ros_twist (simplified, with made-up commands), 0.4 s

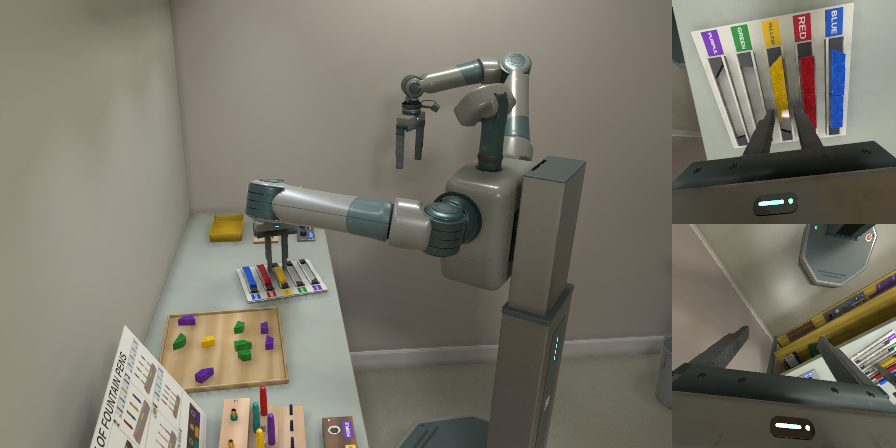R 470 -359 304, 0 0 -100, 0 100 0, 128. L 668 140 35, 0 0 -100, 61 79 0, 36. Base. Camera -452 1459 886, 52 -77 -38, -83 -56 0

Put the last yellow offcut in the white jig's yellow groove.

right_twist: {linear: {x: 0.000, y: 0.000, z: 0.000}, angular: {x: 0.00, y: 0.00, z: 0.00}}
right_gripper: {position: 0.128}
left_twist: {linear: {x: -0.002, y: 0.010, z: 0.054}, angular: {x: 0.00, y: 0.01, z: 0.04}}
left_gripper: {position: 0.036}
cmd_vel: {linear: {x: 0.000, y: 0.000}, angular: {z: 0.000}}
